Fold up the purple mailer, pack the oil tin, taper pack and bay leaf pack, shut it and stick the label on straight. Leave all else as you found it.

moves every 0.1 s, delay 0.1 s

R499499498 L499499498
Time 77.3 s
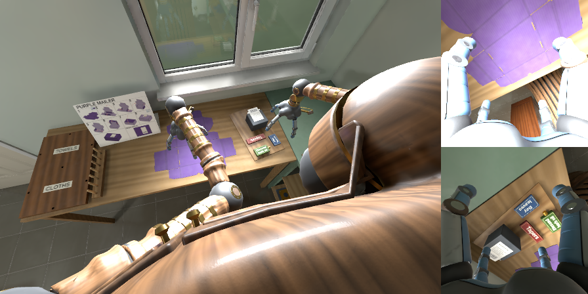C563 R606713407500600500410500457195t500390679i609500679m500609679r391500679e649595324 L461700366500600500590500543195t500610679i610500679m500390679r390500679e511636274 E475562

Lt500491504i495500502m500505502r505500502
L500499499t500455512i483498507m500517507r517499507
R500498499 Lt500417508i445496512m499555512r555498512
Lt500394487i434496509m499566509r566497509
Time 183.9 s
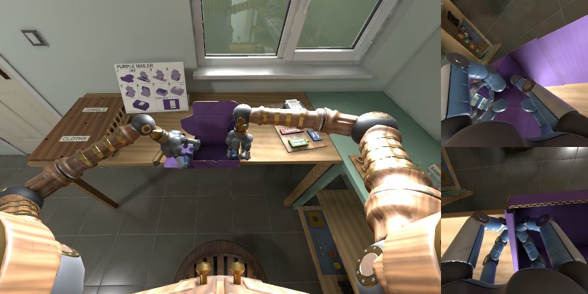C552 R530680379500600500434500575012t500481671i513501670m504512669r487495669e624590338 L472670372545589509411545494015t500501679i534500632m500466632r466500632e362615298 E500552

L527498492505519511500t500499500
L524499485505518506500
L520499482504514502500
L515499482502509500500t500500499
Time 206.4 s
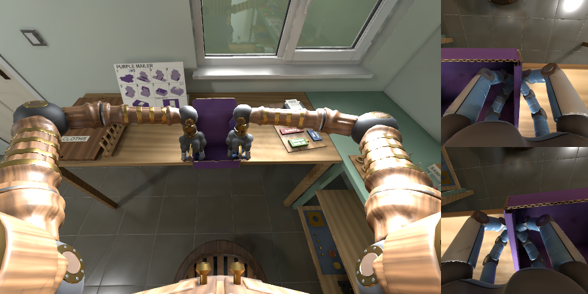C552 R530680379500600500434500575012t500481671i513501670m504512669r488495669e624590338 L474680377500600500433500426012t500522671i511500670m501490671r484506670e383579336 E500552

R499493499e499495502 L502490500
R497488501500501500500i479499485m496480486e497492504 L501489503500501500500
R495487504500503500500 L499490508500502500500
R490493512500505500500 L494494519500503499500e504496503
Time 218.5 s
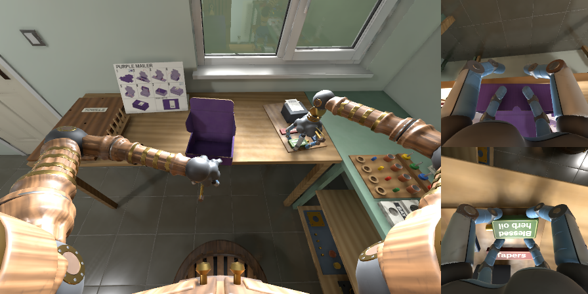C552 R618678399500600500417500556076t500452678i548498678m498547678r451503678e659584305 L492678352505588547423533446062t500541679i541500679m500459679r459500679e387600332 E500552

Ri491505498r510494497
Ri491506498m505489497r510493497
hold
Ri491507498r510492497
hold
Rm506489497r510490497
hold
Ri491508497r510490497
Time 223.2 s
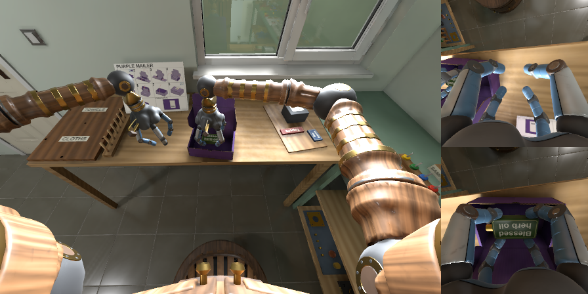C552 R496656388501600499438501578077t500451678i547498678m498547678r452502678e593576353 L437646379521598498423515438062t500541679i541500679m500459679r459500679e353565303 E500552

hold
L501499499
hold
hold
R502500499
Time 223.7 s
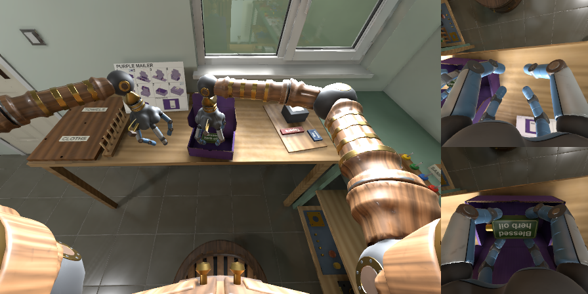C552 R496656389500600500438500578077t500451678i547498678m498547678r452502678e594576353 L436646380521598498423515438062t500541679i541500679m500459679r459500679e353565303 E500552

R503500499
L502499499
hold
hold
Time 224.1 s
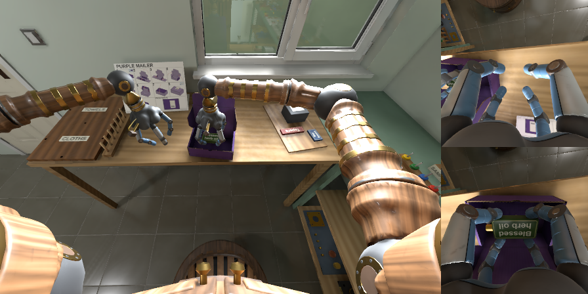C552 R497656389500600500438500578077t500451678i547498678m498547678r452502678e594576352 L437646380521598498423515438062t500541679i541500679m500459679r459500679e353565304 E500552

hold
R501503506
R501508513
R501514514
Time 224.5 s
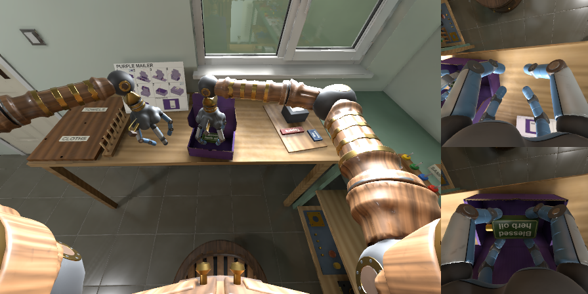C552 R497658392500600499438501578077t500451678i547498678m498547678r452502678e593578353 L437646380521598498423515438062t500541679i541500679m500459679r459500679e353565304 E500552

R501520511
R501526505e494514499
R501531501e493516499 L501499499
R502529500501501500500e496514498
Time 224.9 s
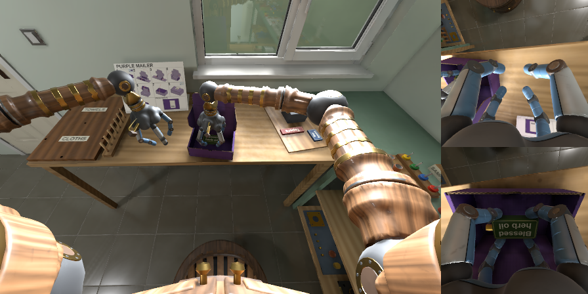C552 R497668395500600499438501578077t500451678i547498678m498547678r452502678e591582352 L437646380521598498423515438062t500541679i541500679m500459679r459500679e353565303 E500552

R501524499
R501518499
R501513499
R501507499
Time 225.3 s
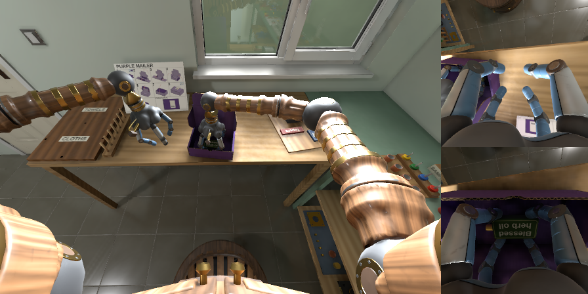C552 R497679396500600500438501579077t500451678i547498678m498547678r452502678e589589351 L437646380521598498423515438062t500541679i541500679m500459679r459500679e353565304 E500552

hold
hold
Rt499507498i493504498m507492498r508496498
Rt500502499i498502499m503497499r503498499
Rt500499500i501500500m500501500r499500500
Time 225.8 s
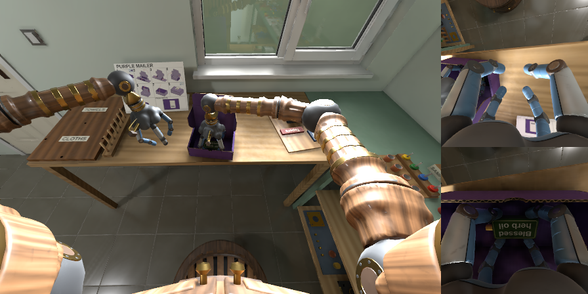C552 R497680396500600500438500579077t500451678i547497678m498547678r452503678e589589351 L437646380521598498423515438062t500541679i541500679m500459679r459500679e353566304 E500552

Rt500499500i501501500m500501500r499499500
Rt500498500i502501500m500502500r498499500
Rt500498500i503501500m501502500r498499500
Rt500494500i506502500m501507500r494498500
Ri507502500m502507500r493497500
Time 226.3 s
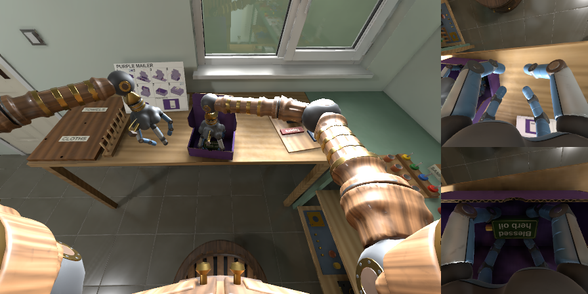C552 R497680396500600500438500579085t500447678i552498678m497551678r448503678e589589351 L437646380521598498423515438062t500541679i541500679m500459679r459500679e353566304 E500552

Ri505502501r495498501
Rm502502501
hold
Rm501500500r500499500
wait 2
R501489498
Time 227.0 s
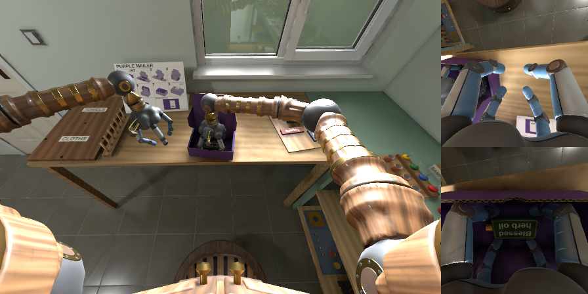C552 R497680396500600500438500579093t500443678i557500679m500556679r443500679e589589351 L437646380521598498423515438062t500541679i541500679m500459679r459500679e353565304 E500552

R501478498
R500467499e501483503
R500461497e502479503
R502464491e504482502
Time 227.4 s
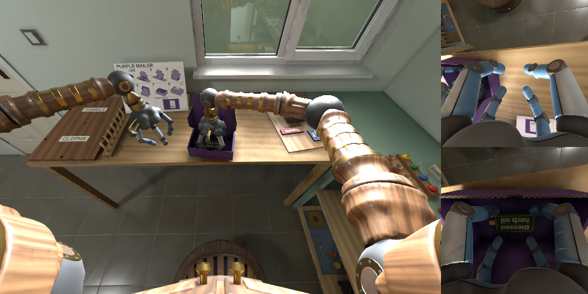C552 R496669395500600500438500579094t500443678i557500679m500556679r443500679e591582352 L437646380521598498423515438062t500541679i541500679m500459679r459500679e353565304 E500552

R504473483e508488500
R507478469e514490498
R510480457e519492496
R517483458e523494494
